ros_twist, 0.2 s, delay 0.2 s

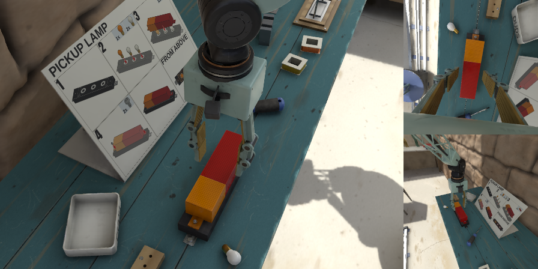R 826 521 108, 0 0 -100, 100 0 0, 78. Camera 623 1045 801, 28 -60 -75, -90 -43 0

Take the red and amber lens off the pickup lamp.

twist: {linear: {x: -0.001, y: 0.000, z: -0.089}, angular: {x: 0.00, y: 0.00, z: 0.00}}
gripper: {position: 0.078}
